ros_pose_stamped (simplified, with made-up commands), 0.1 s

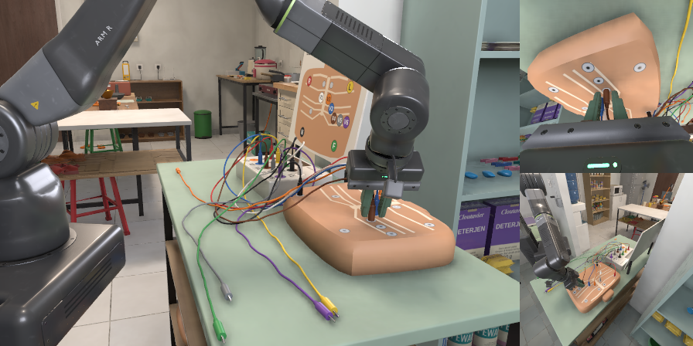R 184 -577 81, 51 3 -86, -4 100 0, 18. Camera -551 -449 342, 96 9 -26, 10 -100 0
pose: {position: {x: 0.1836, y: -0.5769, z: 0.0812}, orientation: {x: -0.020, y: 0.965, z: 0.008, w: 0.262}}
gripper: {position: 0.0184}

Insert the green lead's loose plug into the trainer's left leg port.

pose: {position: {x: 0.1799, y: -0.5767, z: 0.0872}, orientation: {x: -0.020, y: 0.965, z: 0.008, w: 0.263}}
gripper: {position: 0.0254}
